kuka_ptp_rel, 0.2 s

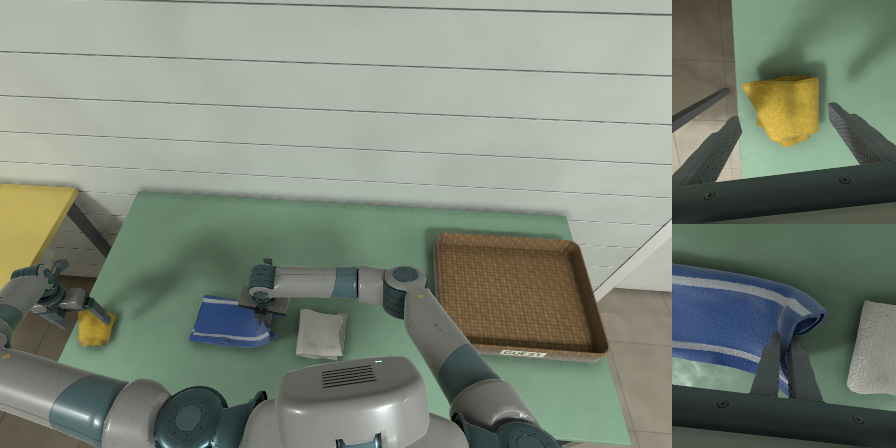R joints 64 -16 -94 76 64 -78 96, 445 293 64, 1 15 -99, -5 -99 -15, 10. L joints 80 85 -116 65 106 -57 -13, 384 818 66, 0 0 -100, 21 -98 0, 114. Torso joints 812. Base. Camera -15 9 1228, 58 8 -81, 11 -99 -2

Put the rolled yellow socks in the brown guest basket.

R: GRIP(5.0)
L: PTP_REL {A1 -1.43, A2 -0.97, A3 -0.45, A4 -0.93, A5 1.37, A6 1.47, A7 -0.52}
L: GRIP(127.1)
